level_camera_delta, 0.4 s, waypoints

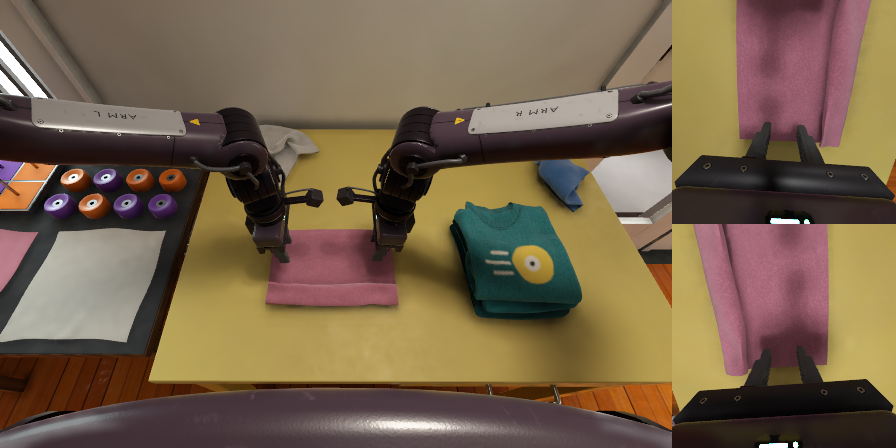R 86 582 332, -11 99 -4, 0 4 100, 36. L -106 582 328, 11 99 -4, 0 -4 -100, 36. Base. Head 0 56. Camera 1415, 0 83 56, 100 0 0

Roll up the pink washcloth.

R501525568496500499500 L501524564496500501501 B500500500
